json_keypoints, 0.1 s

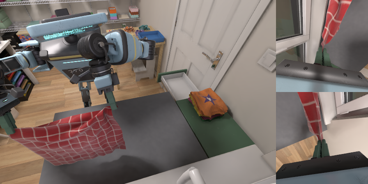R 619 -165 1141, 44 0 -90, 90 0 44, 2. L 621 192 1179, 44 14 -89, -90 1 -44, 3. Base. Camera 917 217 1553, -67 15 -73, 22 98 0
{"right": {"points": [565.7, -164.5, 1249.0, 608.7, -164.8, 1136.4, 628.8, -164.9, 1146.3]}, "left": {"points": [569.1, 175.6, 1286.0, 611.2, 192.4, 1174.3, 631.7, 192.2, 1184.3]}, "base": [0.0, 0.0, 0.000]}

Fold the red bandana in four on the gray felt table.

{"right": {"points": [565.6, -164.5, 1248.7, 609.8, -164.9, 1136.6, 627.7, -165.0, 1145.5]}, "left": {"points": [569.0, 175.7, 1285.4, 610.0, 192.4, 1173.2, 632.6, 192.2, 1184.2]}, "base": [0.1, -0.1, 0.000]}
